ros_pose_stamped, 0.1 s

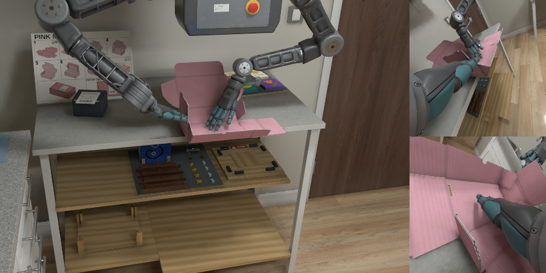R 97 -66 910, 24 -6 -97, -62 76 -19, 30, tips 55 104 74, 27 143 97, 4 154 102, -18 146 97. L -95 226 974, 6 -7 -100, -64 77 -9, 30, tips 56 -104 74, 27 -145 95, 4 -153 102, -18 -142 102. Base. Camera -1503 495 1732, 85 -25 -47, -26 -96 4
right_pose: {position: {x: 0.0969, y: -0.0659, z: 0.9096}, orientation: {x: -0.337, y: 0.933, z: -0.067, w: 0.103}}
right_gripper: {position: 0.0297}
right_thumb: {thumb_x: 0.0553, thumb_y: 0.1038, thumb_z: 0.0743}
right_index: {index_x: 0.0268, index_y: 0.1434, index_z: 0.0968}
right_middle: {middle_x: 0.0044, middle_y: 0.1536, middle_z: 0.1018}
right_ring: {ring_x: -0.0178, ring_y: 0.1460, ring_z: 0.0966}
left_pose: {position: {x: -0.0952, y: 0.2258, z: 0.9736}, orientation: {x: -0.339, y: 0.940, z: -0.044, w: 0.016}}
left_gripper: {position: 0.0299}
left_thumb: {thumb_x: 0.0556, thumb_y: -0.1042, thumb_z: 0.0740}
left_index: {index_x: 0.0267, index_y: -0.1449, index_z: 0.0954}
left_middle: {middle_x: 0.0041, middle_y: -0.1534, middle_z: 0.1020}
left_ring: {ring_x: -0.0176, ring_y: -0.1417, ring_z: 0.1016}
base: {forward: 0.0000, left: 0.0000, turn_left: 0.000}

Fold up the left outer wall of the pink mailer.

right_pose: {position: {x: 0.0954, y: -0.0715, z: 0.9027}, orientation: {x: -0.344, y: 0.928, z: -0.095, w: 0.105}}
right_gripper: {position: 0.0145}
right_thumb: {thumb_x: 0.0561, thumb_y: 0.1037, thumb_z: 0.0743}
right_index: {index_x: 0.0268, index_y: 0.1426, index_z: 0.0968}
right_middle: {middle_x: 0.0113, middle_y: 0.1422, middle_z: 0.1129}
right_ring: {ring_x: -0.0179, ring_y: 0.1476, ring_z: 0.0953}
left_pose: {position: {x: -0.1386, y: 0.2303, z: 0.9762}, orientation: {x: -0.339, y: 0.940, z: -0.042, w: 0.016}}
left_gripper: {position: 0.0289}
left_thumb: {thumb_x: 0.0557, thumb_y: -0.1045, thumb_z: 0.0741}
left_index: {index_x: 0.0267, index_y: -0.1422, index_z: 0.0985}
left_middle: {middle_x: 0.0044, middle_y: -0.1538, middle_z: 0.1017}
left_ring: {ring_x: -0.0180, ring_y: -0.1447, ring_z: 0.0977}
base: {forward: 0.0001, left: -0.0002, turn_left: 0.000}
